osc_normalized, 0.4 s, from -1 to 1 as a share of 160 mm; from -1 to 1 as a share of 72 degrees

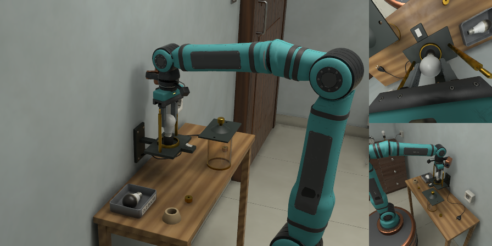R 497 -242 954, 0 0 -100, 53 85 0, 48. Camera 335 1326 1662, 6 -91 -41, -100 -7 1

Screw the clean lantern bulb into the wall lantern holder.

[-0.002, 0.001, -0.003, -0.001, 0.000, -0.646, 0.20]
